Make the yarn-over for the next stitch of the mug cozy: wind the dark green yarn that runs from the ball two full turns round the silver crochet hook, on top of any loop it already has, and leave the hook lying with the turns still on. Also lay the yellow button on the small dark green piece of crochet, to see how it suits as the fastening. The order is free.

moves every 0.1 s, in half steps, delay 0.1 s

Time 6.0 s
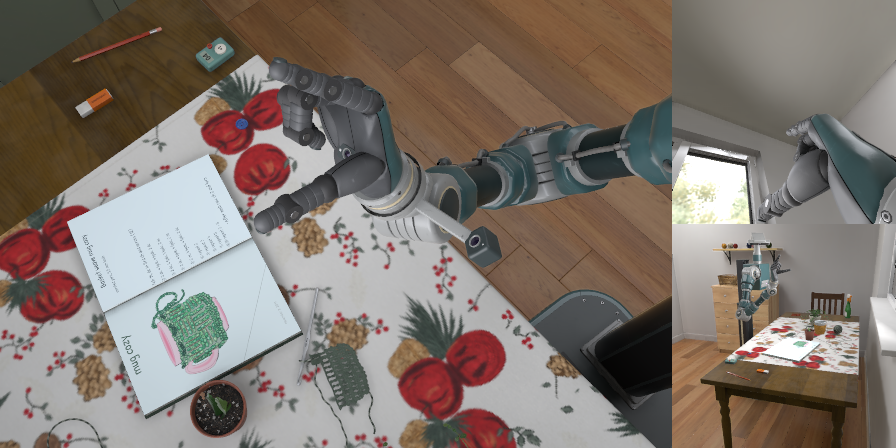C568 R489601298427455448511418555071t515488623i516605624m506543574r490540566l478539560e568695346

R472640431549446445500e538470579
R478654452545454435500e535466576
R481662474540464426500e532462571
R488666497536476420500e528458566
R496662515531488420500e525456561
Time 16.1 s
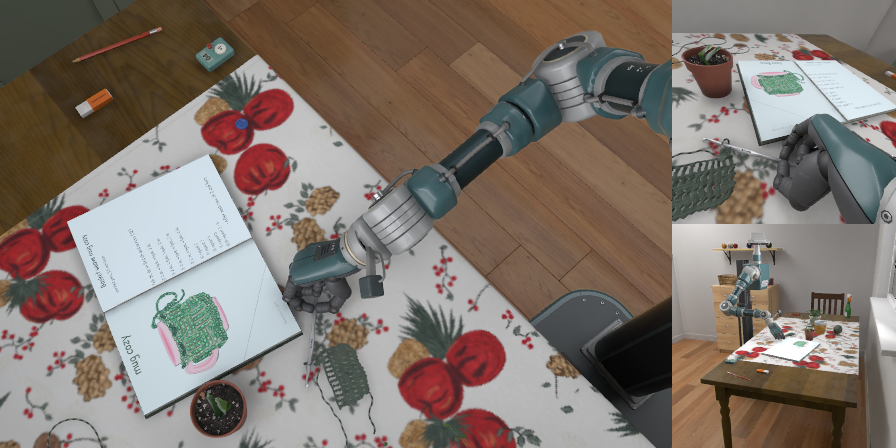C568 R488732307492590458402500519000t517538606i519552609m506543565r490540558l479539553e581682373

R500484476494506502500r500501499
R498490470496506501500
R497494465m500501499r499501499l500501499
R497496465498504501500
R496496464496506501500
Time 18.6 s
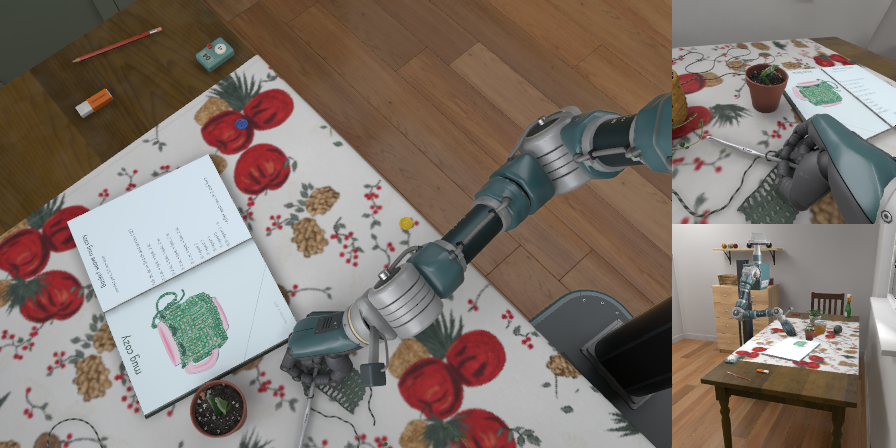C568 R488730280490589456403500524000t517538607i519552609m506545563r490543556l478542551e577695352

hold
R503496500
R503490500e500490503
R502478499e500478503
R502466499e500466500
R502458499e501458502
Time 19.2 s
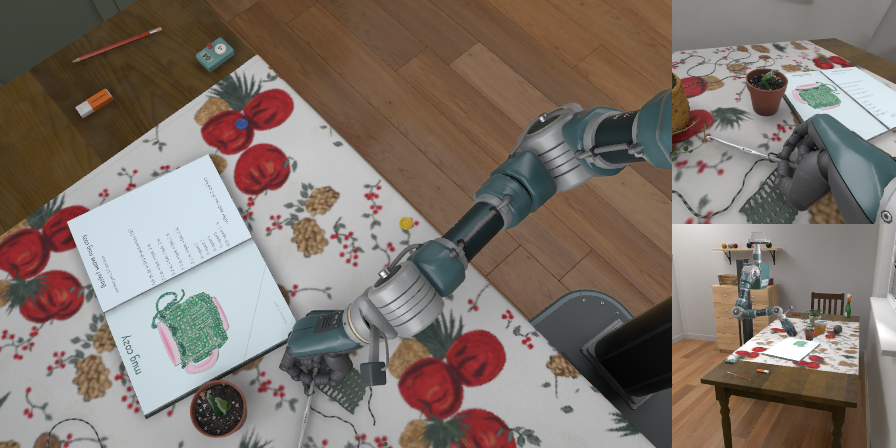C568 R488727280490589456403500524000t517538607i519552609m506545563r490543556l478542551e577693352

R503448500e500454503
R503444500e498454504
R503450500e498456504
R502456499e498458501
R502460499e500458500
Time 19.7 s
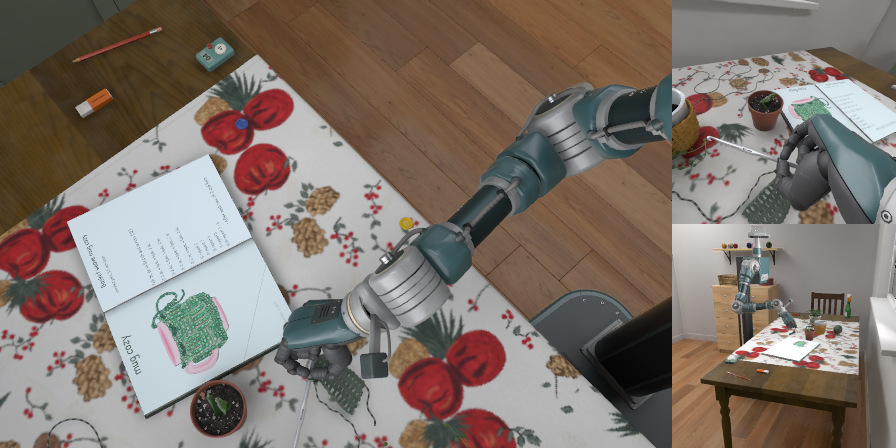C568 R488714280490589456403500524000t517538607i519552609m506545563r490543556l478542551e576681353

R502458499e501456502
R503454500e500456503
R504456499e500458503
R503458500e500458503
R502458499e500458503
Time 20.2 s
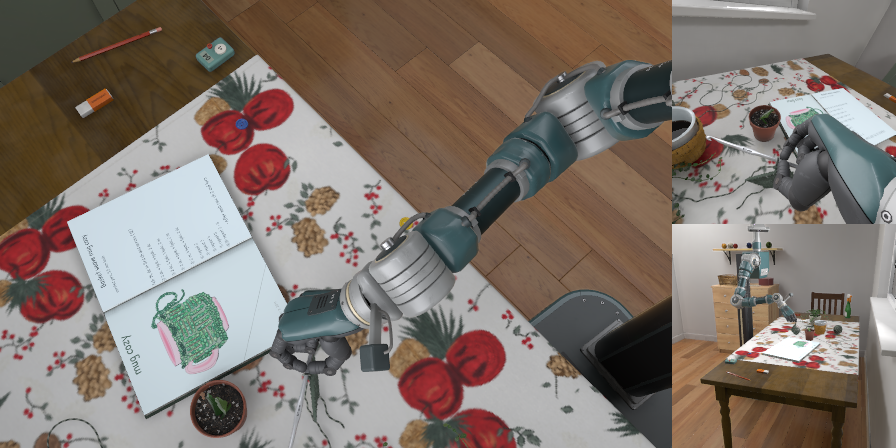C568 R488702280490589456403500524000t517538607i519552609m506545563r490543556l478542551e576670353

R502458499e498458501
R503460498e501458502
R503458500e501456502
R503456500e501456502
R503456500e500456503
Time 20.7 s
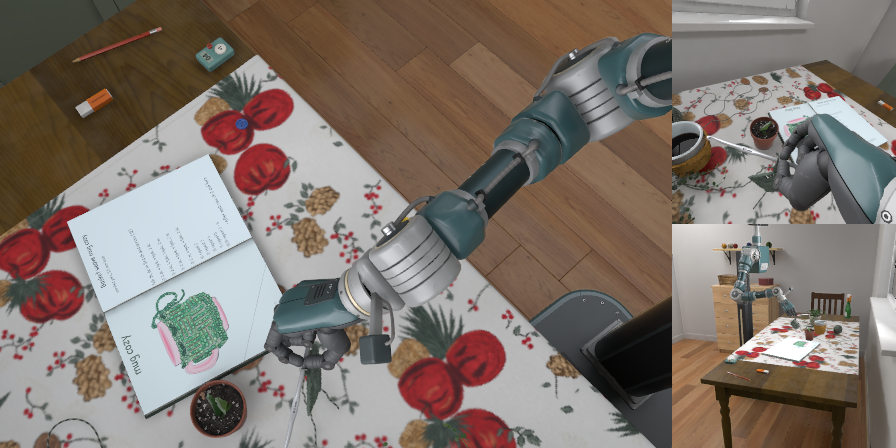C568 R488691280490589456403500524000t517538607i519552609m506545563r490543556l478542551e576659352

R503460498e501458502
R502470499e503458500
R502482499e503472500
hold
hold
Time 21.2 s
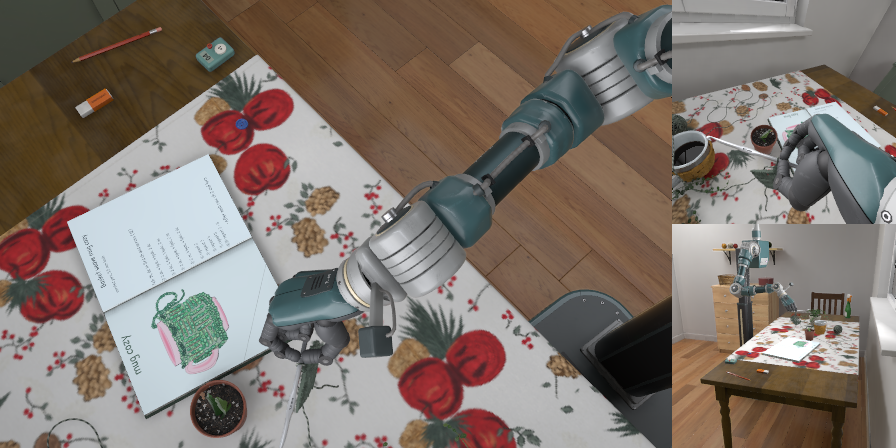C568 R488684280490589456403500524000t517538607i519552609m506545563r490543556l478542551e577648352

hold
hold
hold
hold
hold
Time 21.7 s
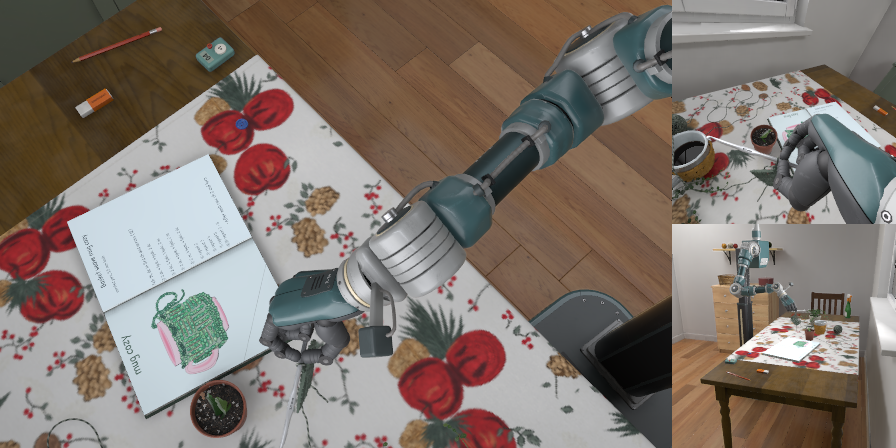C568 R488684280490589456403500524000t517538607i519552609m506545563r490543556l478542551e577649352

hold
hold
hold
hold
hold
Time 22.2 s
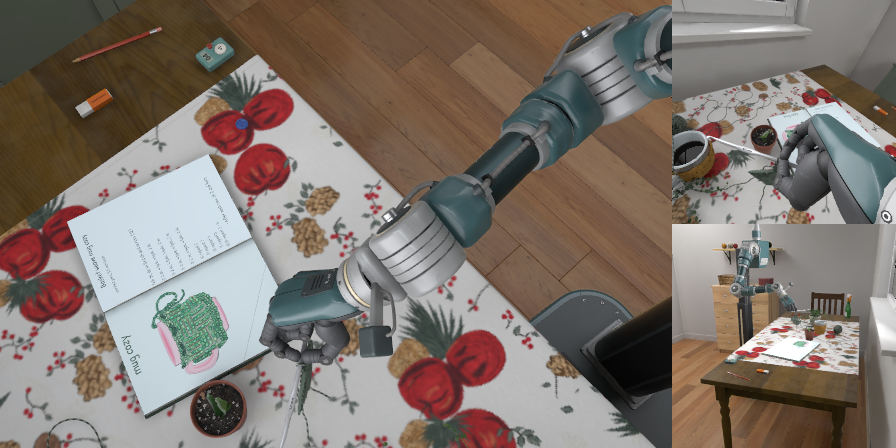C568 R488684280490589456403500524000t517538607i519552609m506545563r490543556l478542551e577648352

hold
hold
hold
hold
hold
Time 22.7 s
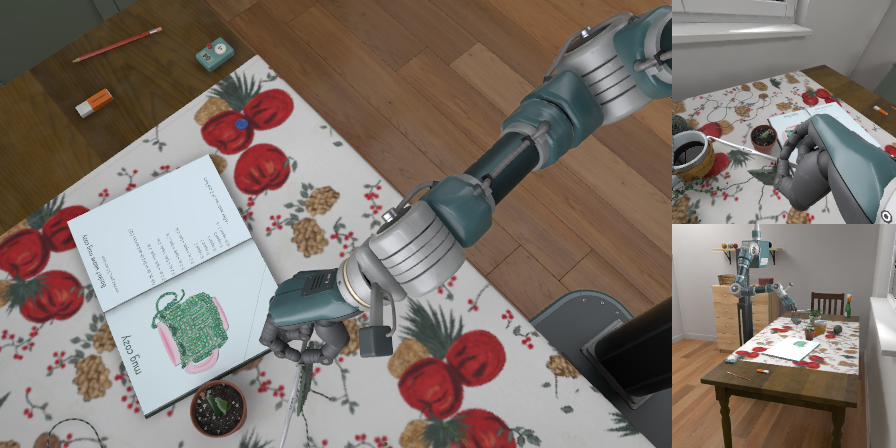C568 R488684280490589456403500524000t517538607i519552609m506545563r490543556l478542551e577648352

hold
hold
hold
hold
hold
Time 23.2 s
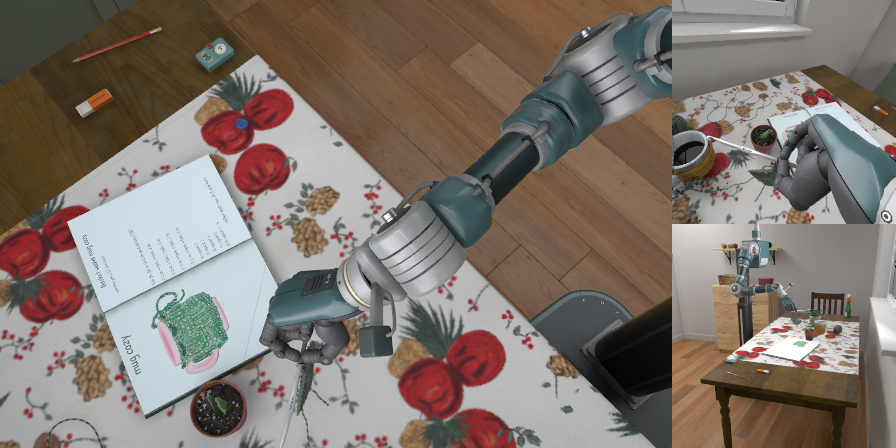C568 R488684280490589456403500524000t517538607i519552609m506545563r490543556l478542551e577648352

R527506520494502502500
R548514539491506504500
R561520550489508505500t501505497i501494496
R560518548488506504500i501494497
R559520546488506504500
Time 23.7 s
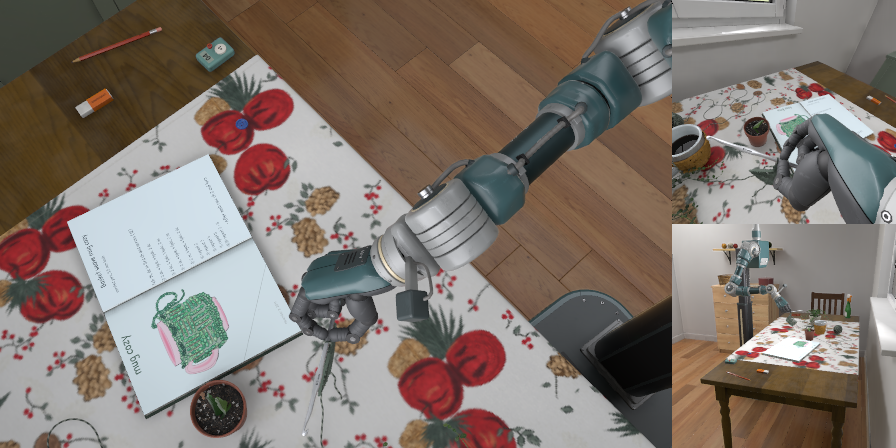C568 R497687288485586451404500528000t517538607i519552609m506545563r490543556l478542551e589648358

R555520544488508504500
R556520546488508504500e580478526
R557520545489506505500e576472524
R557522545489506505500
R557520545488508504500
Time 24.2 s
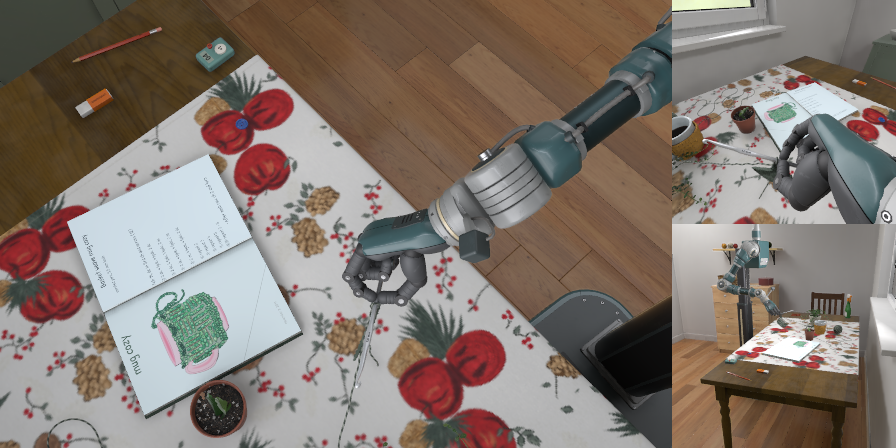C568 R512692300479579443406499533000t517538607i520552609m506545563r490543556l478542551e611642365

R557520545488508504500
R555520544488506504500
R553522546488506504500
R551522547488508504500
R548522549492508503500
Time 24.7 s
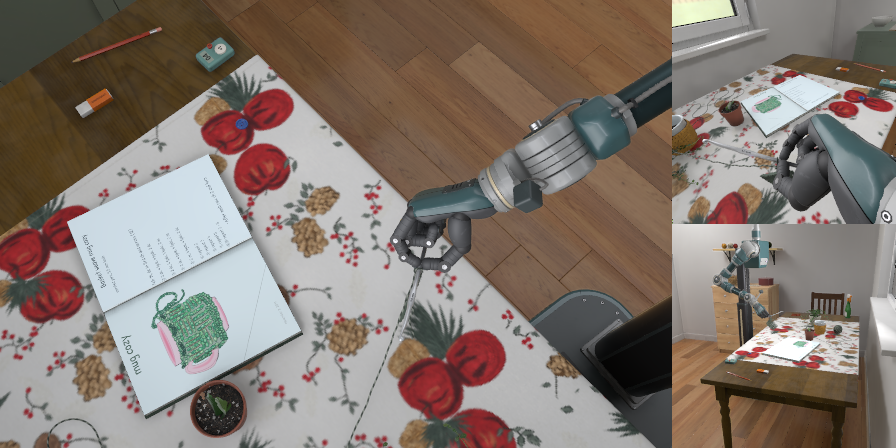C568 R525696311473572436408500539000t517538607i520552609m506545563r490543556l478542551e630634366

R546522550497508502500
R542522554498510501500
R539522553500510500500
R537522555500510500500
R536522556500510500500
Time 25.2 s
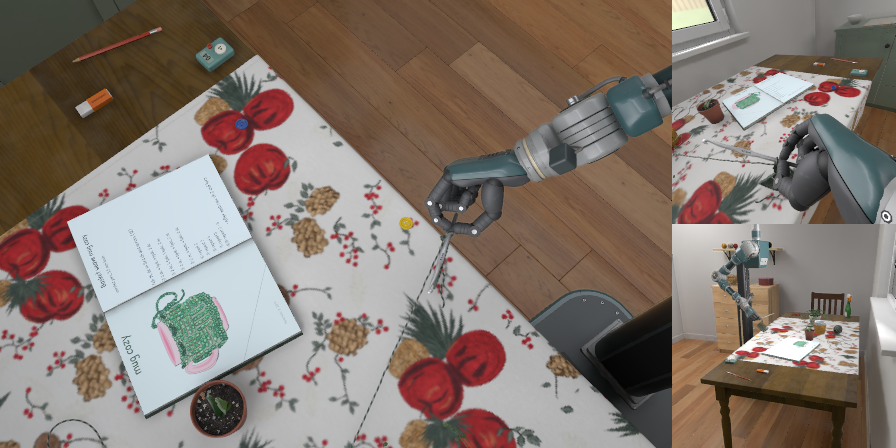C568 R537702327466569436412500547000t517538607i520552609m506545563r490543556l478542551e642627364

R537522557500510500500
R537522557500508500500
R537522555500508500500
R536520556502510499500
R536520556502510499500
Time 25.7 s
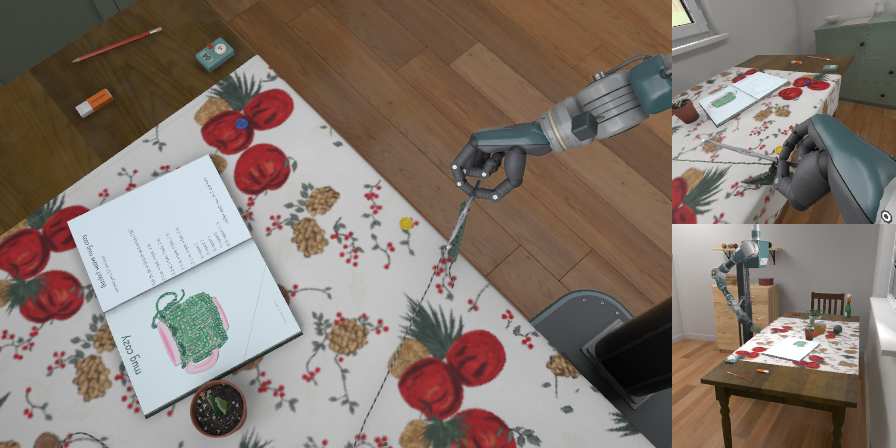C568 R547708344460568439416500555000t517538607i520552609m506545563r490543556l478542551e647622364

R536522556500510500500
R537522557500510500500
R535520551500510500500e506498495
R522512531e504500495
Re500502500
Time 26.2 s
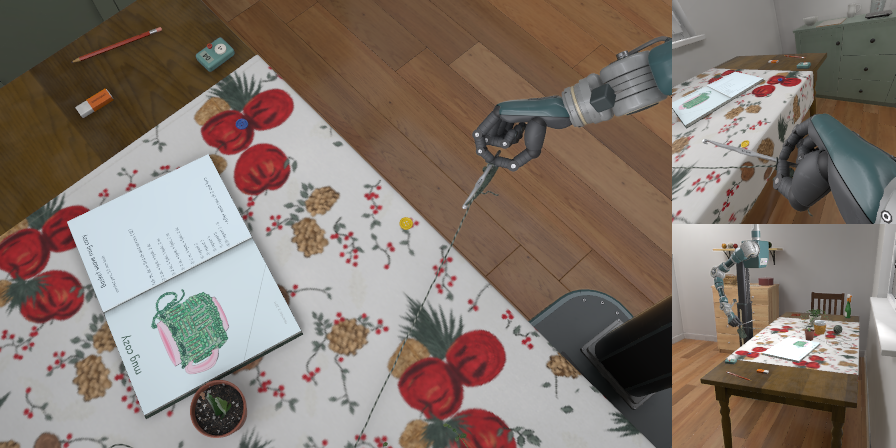C568 R556713359455569443422500562000t517538606i520552609m506545563r490543556l478542551e650620363

hold
hold
hold
hold
R498500497
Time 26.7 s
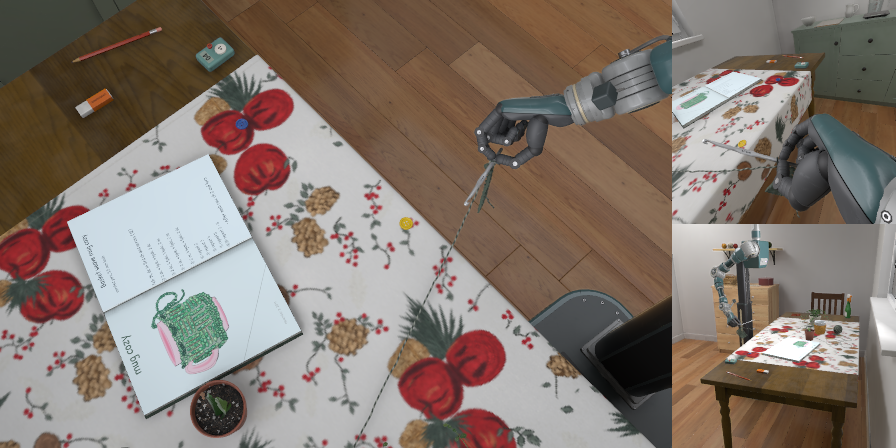C568 R556713359455569443422500562000t517538606i520552609m506545563r490543556l478542551e650620363

R496500495
hold
hold
hold
hold
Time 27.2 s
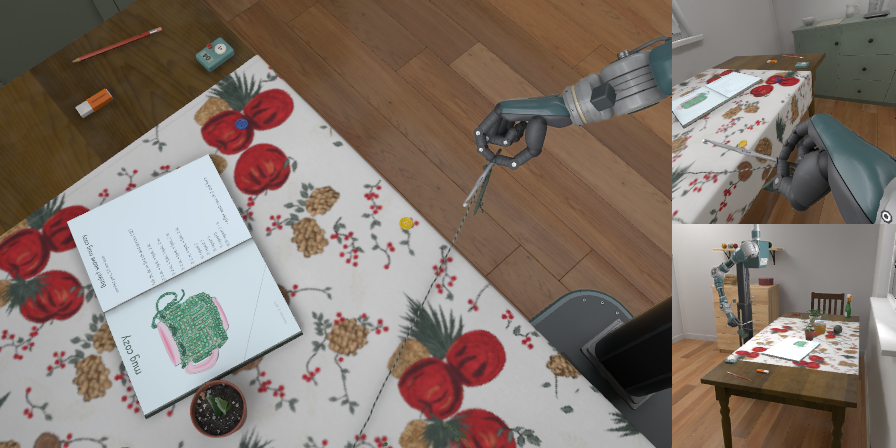C568 R556713359455569443422500562000t517538606i520552609m506545563r490543556l478542551e650621363

hold
hold
hold
hold
Rt501504498i501494495
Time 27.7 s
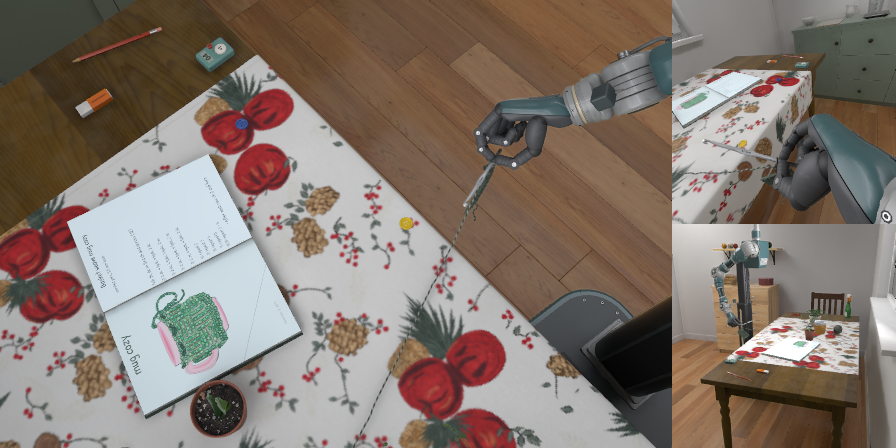C568 R556713359455569443422500562000t517538606i520552609m506545563r490543556l478542551e650621363

hold
hold
hold
hold
hold
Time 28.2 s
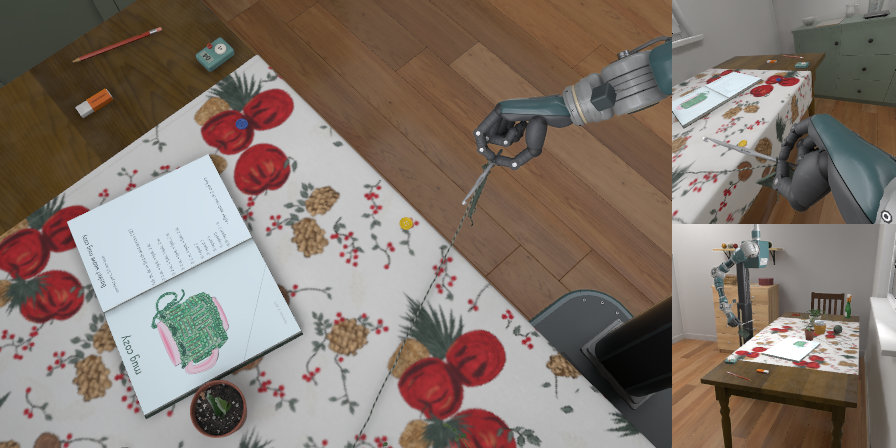C568 R556713359455569443422500562000t518537607i521552608m506545563r490543556l478542551e650621363

hold
hold
Ri499495497
hold
hold
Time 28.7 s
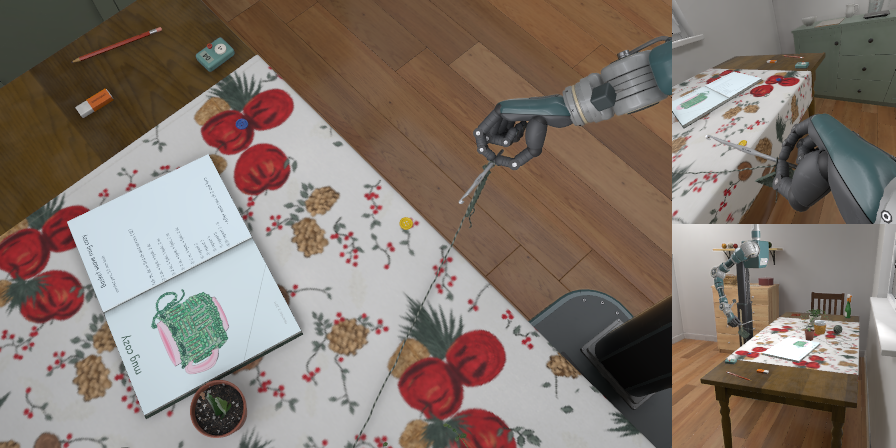C568 R556713359455569443422500562000t518537607i520552608m506545563r490543556l478542551e650621363

hold
hold
hold
hold
hold
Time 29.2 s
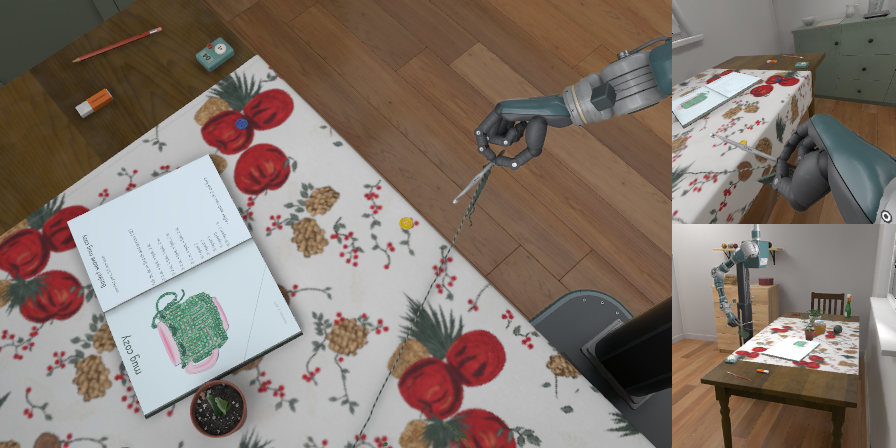C568 R556713359455569443422500562000t518537607i519552608m506545563r490543556l478542551e650621363

hold
hold
hold
hold
hold
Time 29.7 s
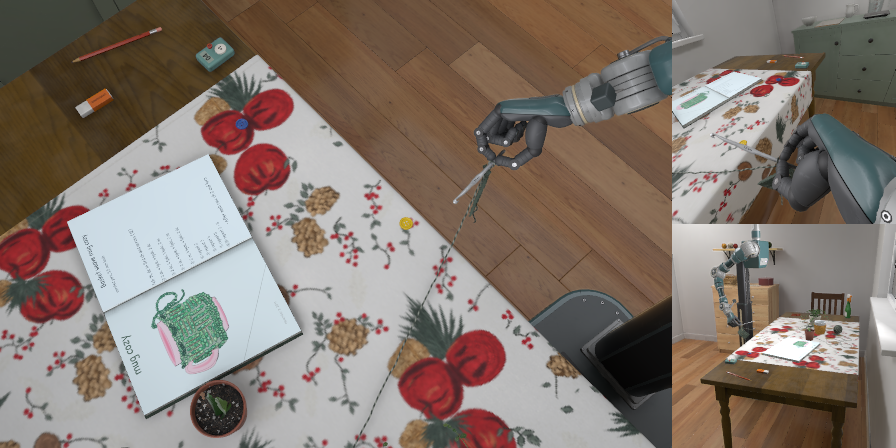C568 R556713359455569443422500562000t518537607i519552608m506545563r490543556l478542551e650621363

hold
hold
hold
hold
hold
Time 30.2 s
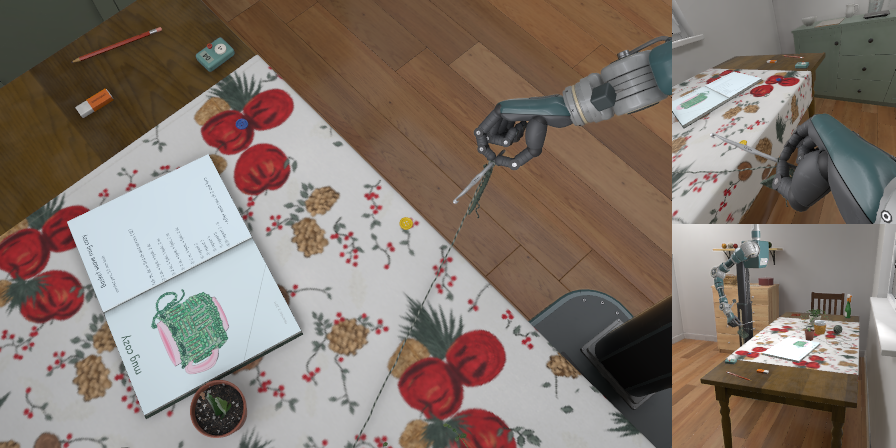C568 R556713359455569443422500562000t518537607i519552608m506545563r490543556l478542551e650621363

hold
R501526509507504493500
R503552518512510486500
R503564518515512484500
R502566513518512484500t500507497i501494497
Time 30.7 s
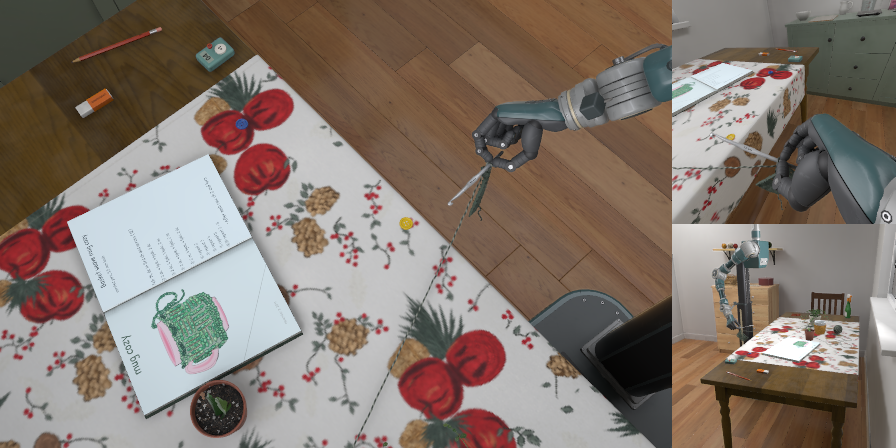C568 R556720362457574449424501566000t518537607i519552608m506545563r490543556l478542551e649624361

R503566508517508485500i501494496
R502566503513502488500t500508496i501493496
R502566499513500488500t500507496i501494496m500500499
R501566494515500489500t500506497i501495497
R504558485513498491500t500507496i501494496
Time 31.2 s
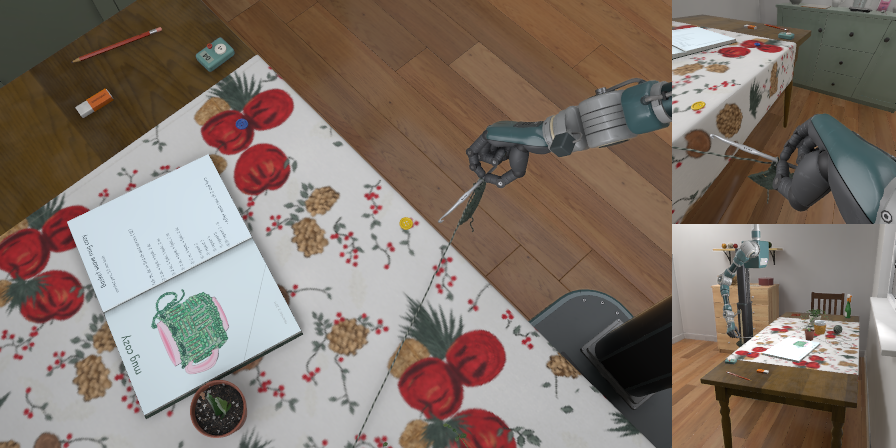C568 R557739365464585462427501569000t518537607i519552608m506545563r490543556l478542551e643635352

R505546479511492492500t501508496i502493496
R508534474508480494500t500507496i501494496
R510522470503470498500t500505497i501495497e475496538
R514514468500466500500t500505497m500500501e478488548
R514508465500466500500i501494496
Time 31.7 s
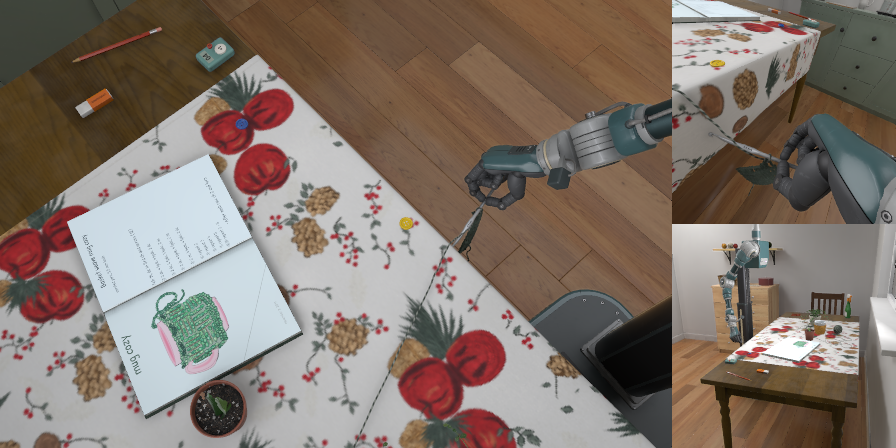C568 R560749359474589463417499556000t517537607i519552609m506545562r490543556l478542551e637640350

R513502461500464500500
R512496459500466500500
R512486462494470502500
R510474466485474503500i501495497
R509460471476482505500i501494496
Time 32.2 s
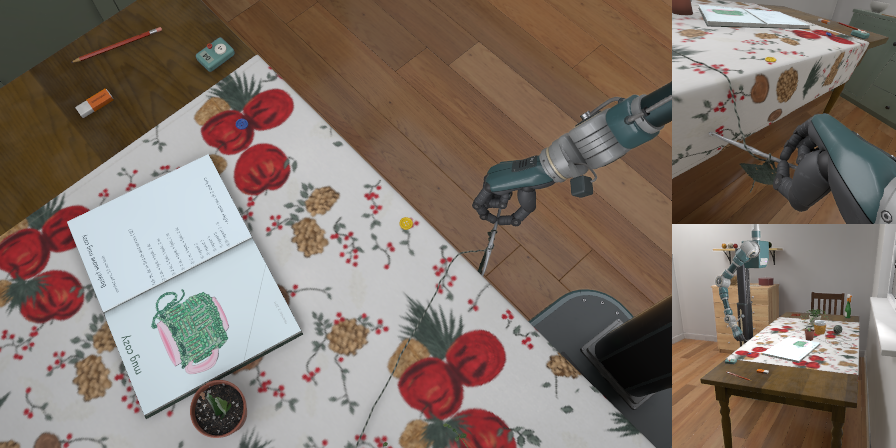C568 R564748349486588454404500529000t517537607i519552609m506545563r490543556l478542551e633637360

R506450474471488504500t501507497
R504444475468488504500
R500442480466490505500i501493495
R499448491471496504500t501506497i501494496
R495458504478506504500t501505497
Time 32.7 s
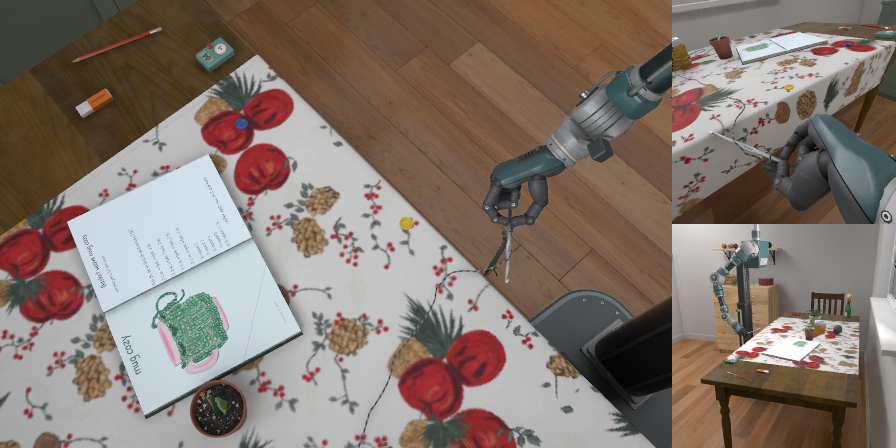C568 R565734342489572431402502518000t517537607i519552609m506545563r490543556l478542551e629629372

R493466515488518504500
R490474527496530501500
R489480535500534500500
R485484541500536500500
R483484542500536500500
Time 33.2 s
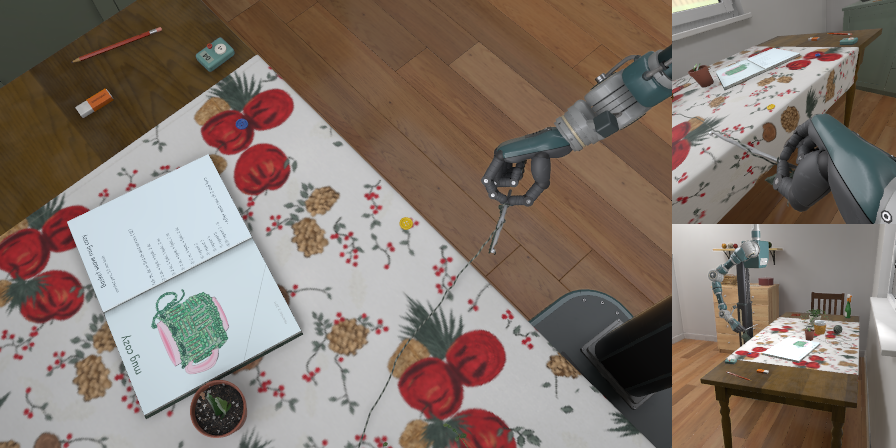C568 R562726349473566430408503539000t517537607i519552609m506545563r490543556l478542551e635625372

R485484543500536500500
R486484542500536500500i501495497
R487486537500532500500
R492492523500520500500
hold
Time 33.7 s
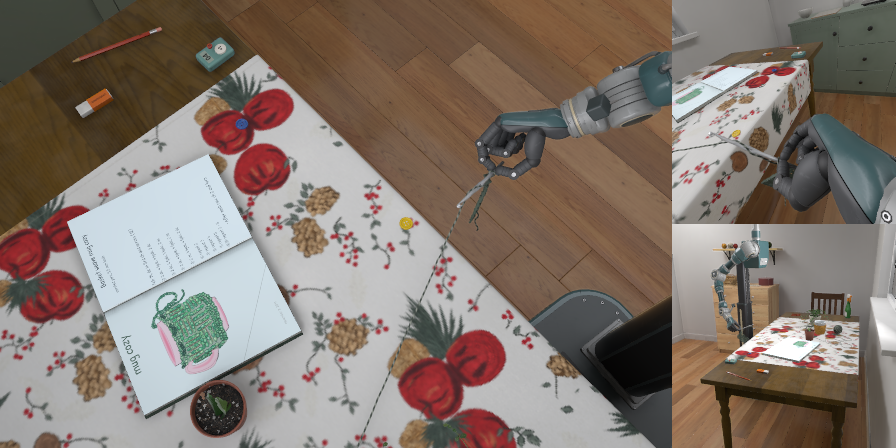C568 R558722360453566441424503565000t517537607i519552609m506545563r490543556l478542551e644625364

hold
hold
hold
hold
hold
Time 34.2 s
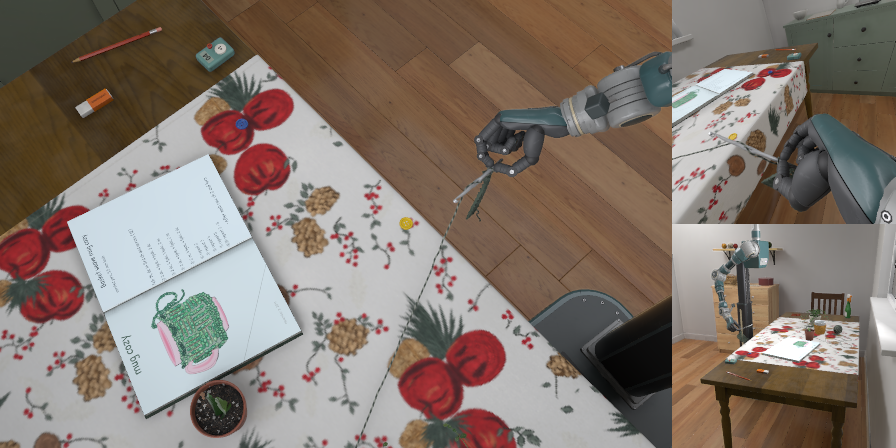C568 R557722361452565442425503566000t517537607i519552609m506545563r490543556l478542551e645625363

hold
hold
hold
hold
hold
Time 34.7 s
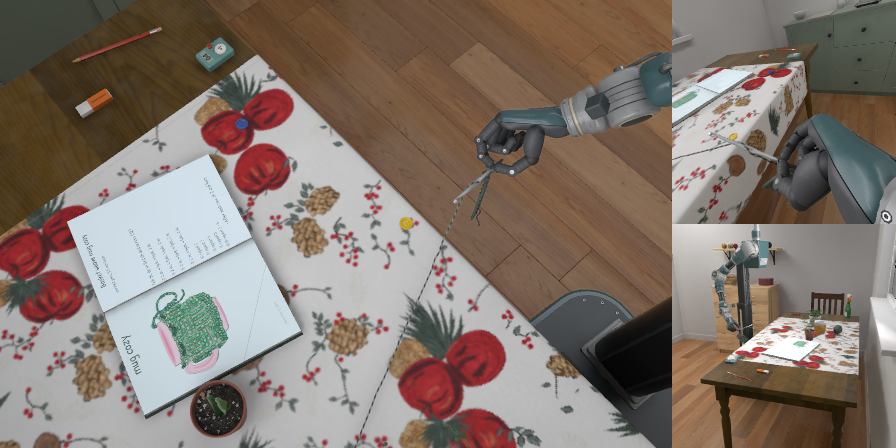C568 R557722361452565442425503566000t517537607i519552609m506545563r490543556l478542551e645625363

hold
hold
hold
hold
hold
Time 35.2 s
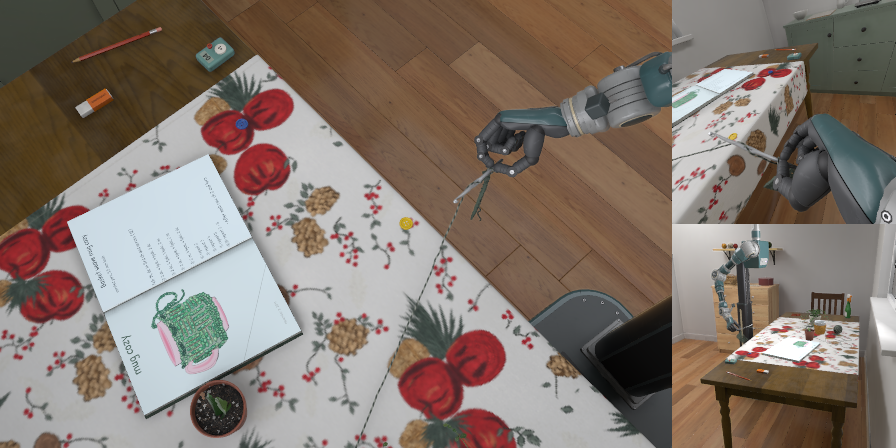C568 R557722361452565442425503566000t517537607i519552609m506545563r490543556l478542551e645625363

hold
hold
hold
hold
hold
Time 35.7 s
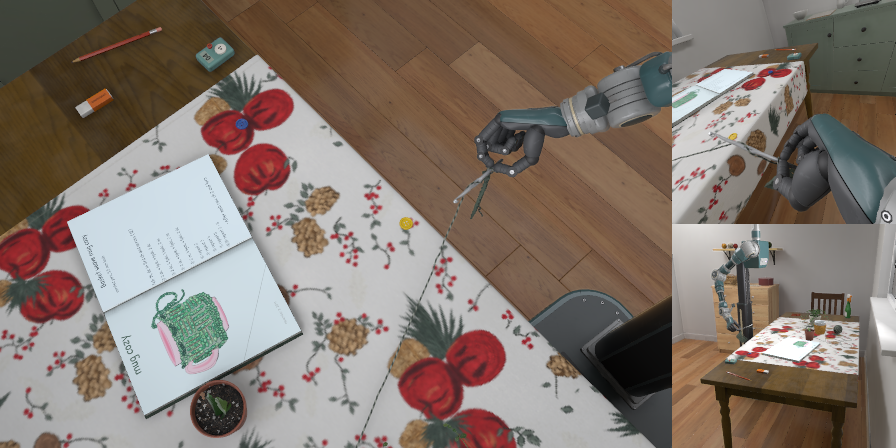C568 R557722361452565442425503566000t517537607i519552609m506545563r490543556l478542551e645625363

hold
hold
hold
hold
hold
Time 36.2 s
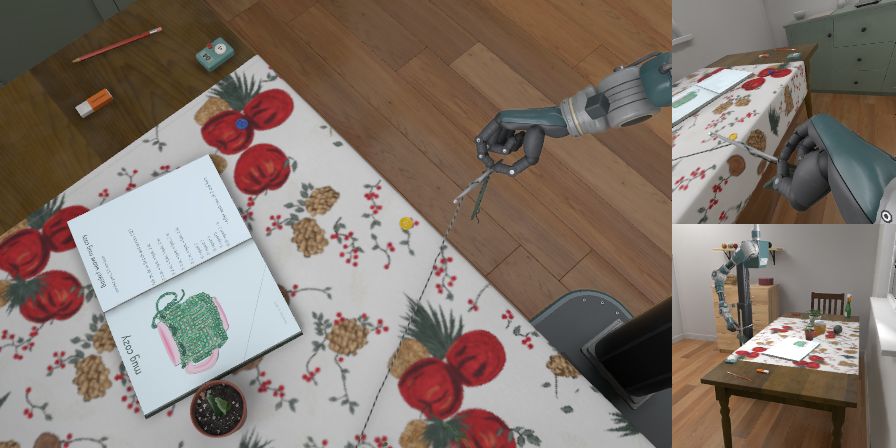C568 R557722361452565442425503566000t517537607i519552609m506545563r490543556l478542551e645625363

hold
hold
hold
hold
hold
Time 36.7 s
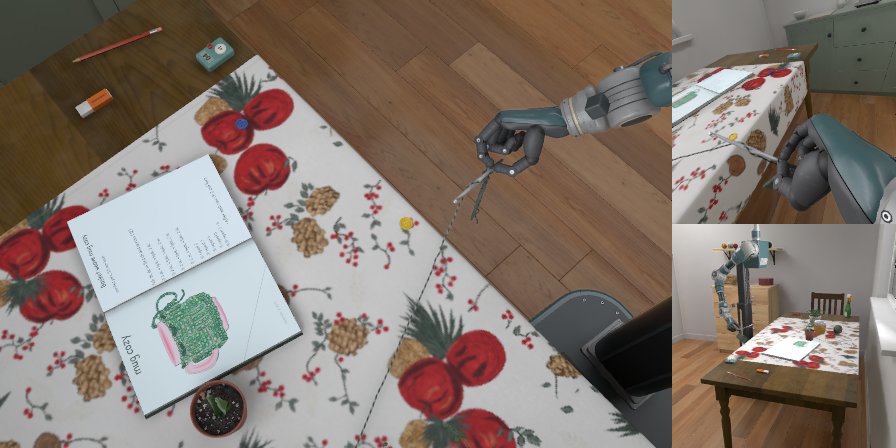C568 R557722361452565442425503566000t517537607i519552609m506545563r490543556l478542551e645625363

hold
hold
hold
hold
hold
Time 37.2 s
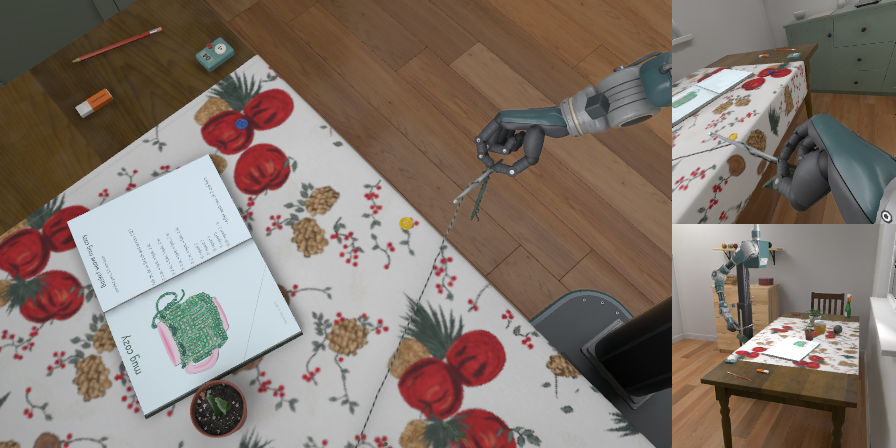C568 R557722361452565442425503566000t517537607i519552609m506545563r490543556l478542551e645625363

hold
Re490492517
Re484486529
R499498498e480486534
Re477486534
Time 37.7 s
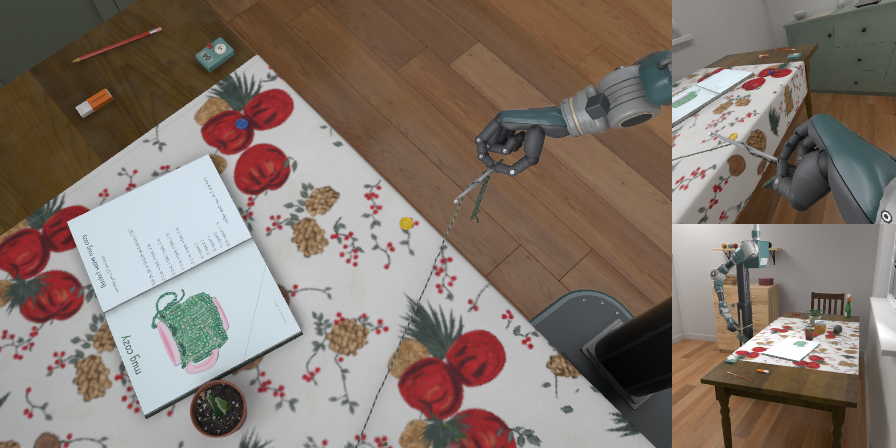C568 R558722361452566442425503566000t517537607i519552609m506545563r490543556l478542551e643624366

Re473486534
Re471486536
R499500496e467486536
Re463486537
Re458486538
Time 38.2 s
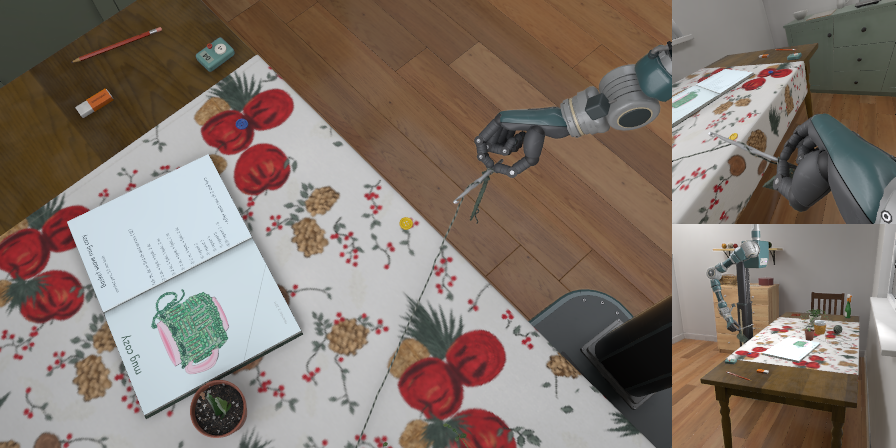C568 R557722361451566442425503566000t517537607i519552609m506545563r490543556l478542551e637620375

Re454486536
Re450486536
Re446488534
R499500496e442490532
Re437490529
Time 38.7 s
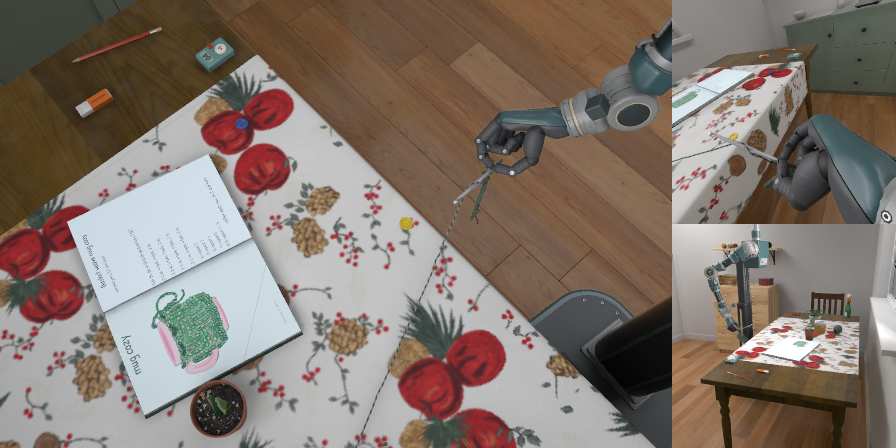C568 R558722361451566443425502566000t517537607i519552609m506545563r490543556l478542551e625617384

Re433492524
R499498496e434492521
Re433498517
R499500496497498500500e432500512
R499500496e430502506
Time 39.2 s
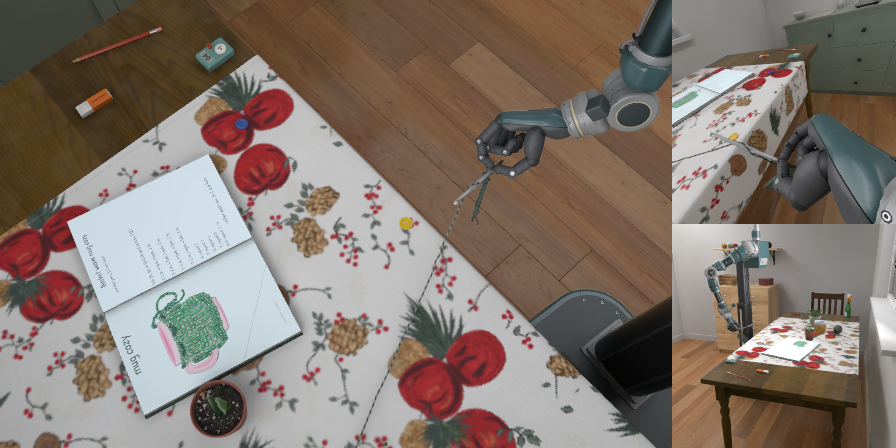C568 R558722361451566443425502566000t517537607i519552609m506545563r490543556l478542551e608615390

Re432504502
R499500496e437506499
R499504496502504499500e446508494
R502516496508514494500e479514491
R505528494515522489500e506520488
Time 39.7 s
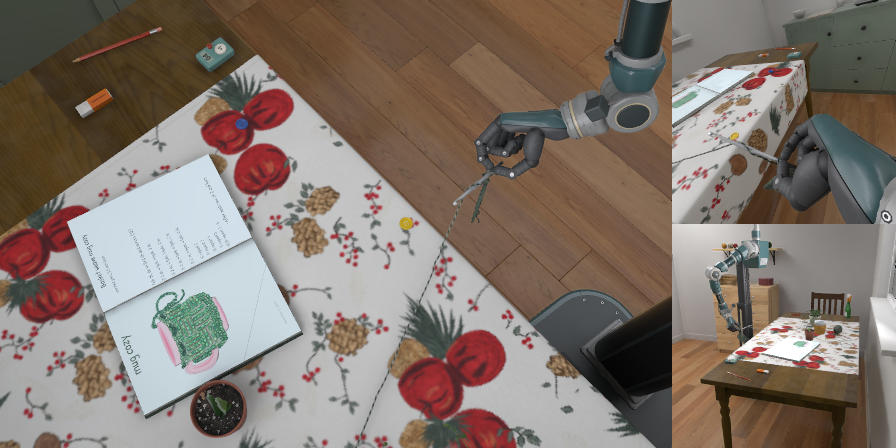C568 R557723361451567444426503568000t517537607i519552609m506545563r490543556l478542551e591616391

R509534491515526487500
R507538493515524487500
R504544495517518485500
R503550493515510484500
R503554493514500482500
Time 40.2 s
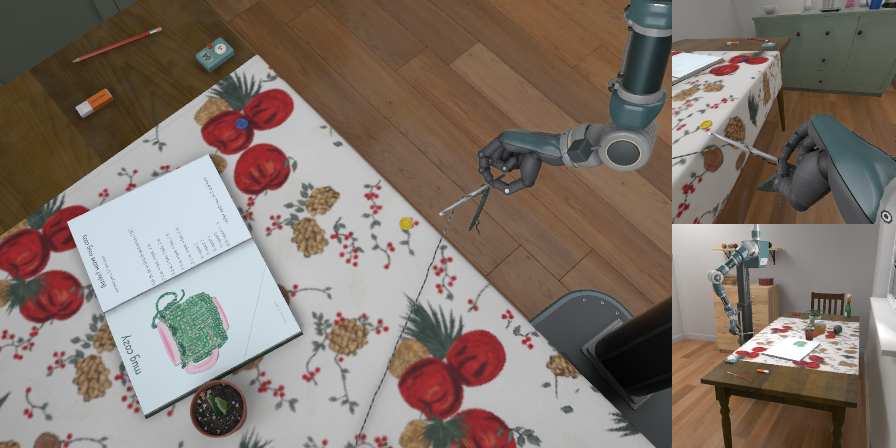C568 R559734361450579464441500581000t517537607i519552609m506545563r490543556l478542551e595622386

R501558494513494483500
R502560496513494483500t501507497i502493496
R504558492513494481500t501508496i502493495
R503550490513490483500i501492494
R503540488509486486500t501509495i499491494
